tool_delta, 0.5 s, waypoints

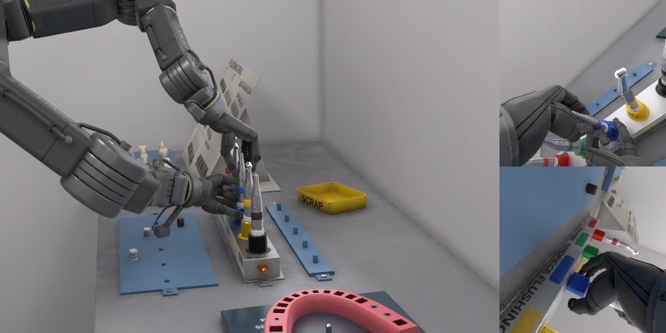R -25 458 1456, 91 42 -1, 1 0 100, 40, tips 12 13 104, 20 65 105, 5 65 105, -8 34 56, -18 33 49. L -27 381 1457, -1 100 0, -98 -1 -21, 8, tips 11 -28 104, 17 -50 105, 3 -46 105, -11 -43 102, -23 -45 92. Base. Camera 514, -1 25 97, 100 3 0

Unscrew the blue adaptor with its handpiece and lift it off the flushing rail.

R501499500528500513491t500504501i500497501m500497501r500500499l500500501 L501499499501500388492t505482493i499511496m501506497r500500500l500500500 B500500500
